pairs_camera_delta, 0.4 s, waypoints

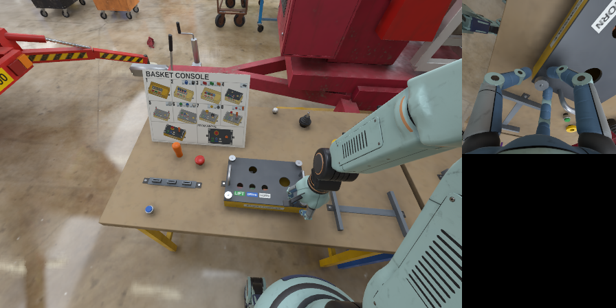R 232 165 644, 0 56 83, 7 -83 56, 35, tips 0 -23 146, 20 12 146, -14 28 146. Base. Camera 701, 0 -57 -82

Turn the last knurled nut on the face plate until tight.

position x=+26 y=-9 z=+6 rotation rx=-0.6 ry=+0.1 rz=+0.3 grip=-5 thumb thumb_x=+0 thumb_y=-1 thumb_z=+0 index index_x=+0 index_y=+0 index_z=+0 middle middle_x=-6 middle_y=-17 middle_z=+1 | base forward=+0 left=+0 turn_left=+0.0
